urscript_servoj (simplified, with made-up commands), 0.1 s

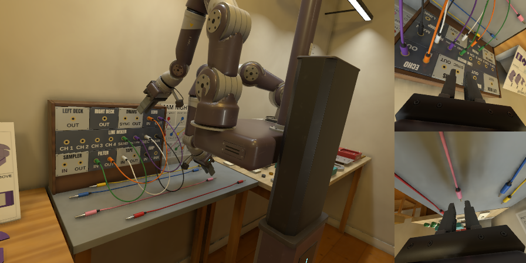R joints -41 66 20 94 130 -40 0, 320 -107 54, 1 -64 -77, 100 2 0, 22. L joints -6 -2 26 135 53 -24 -27, 414 222 335, 59 26 -76, -41 91 -1, 22. Torso joints 832. Base. Camera -372 647 456, 72 -66 -21, -65 -75 12
right: servoj([-0.7201, 1.1524, 0.3525, 1.6338, 2.2743, -0.7003, -0.0028])
right: rq_move(194)
left: servoj([-0.1120, -0.0325, 0.4508, 2.3476, 0.9318, -0.4145, -0.4655])
left: rq_move(194)
set_torso([0.832])
set_base([0.000, 0.000, 0.0000])

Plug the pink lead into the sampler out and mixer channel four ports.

right: servoj([-0.7228, 1.2042, 0.3500, 1.5882, 2.2735, -0.6981, 0.0012])
